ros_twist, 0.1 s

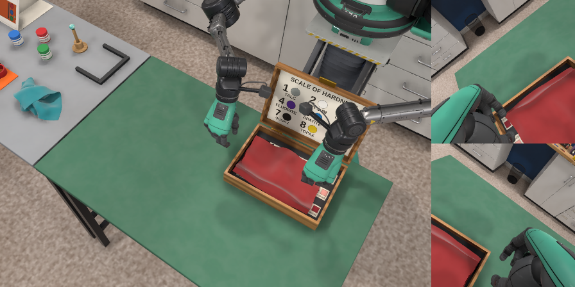R 576 -110 180, -24 11 -97, 97 7 -23, 14, tips 15 26 125, 15 68 126, 6 44 75, -10 40 66, -22 39 59. L 548 129 185, -34 -6 -94, -94 2 34, 15, tips 15 -26 124, 15 -68 125, 6 -44 74, -10 -40 66, -21 -40 59. Base. Camera 1119 209 1122, -45 -31 -84, -57 82 0

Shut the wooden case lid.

right_twist: {linear: {x: -0.026, y: -0.118, z: 0.110}, angular: {x: 0.00, y: -0.18, z: 0.00}}
right_gripper: {position: 0.015}
right_thumb: {thumb_x: 0.000, thumb_y: 0.000, thumb_z: 0.000}
right_index: {index_x: 0.000, index_y: 0.000, index_z: 0.000}
right_middle: {middle_x: 0.000, middle_y: 0.000, middle_z: 0.000}
right_ring: {ring_x: 0.000, ring_y: 0.000, ring_z: 0.000}
right_little: {little_x: 0.000, little_y: 0.000, little_z: 0.000}
left_twist: {linear: {x: -0.177, y: -0.076, z: 0.129}, angular: {x: 0.14, y: 0.00, z: -0.11}}
left_gripper: {position: 0.015}
left_thumb: {thumb_x: 0.000, thumb_y: 0.000, thumb_z: 0.000}
left_index: {index_x: 0.000, index_y: 0.000, index_z: 0.000}
left_middle: {middle_x: 0.000, middle_y: 0.000, middle_z: 0.000}
left_ring: {ring_x: 0.000, ring_y: 0.000, ring_z: 0.000}
left_little: {little_x: 0.000, little_y: 0.000, little_z: 0.000}
cmd_vel: {linear: {x: 0.000, y: 0.000}, angular: {z: 0.00}}
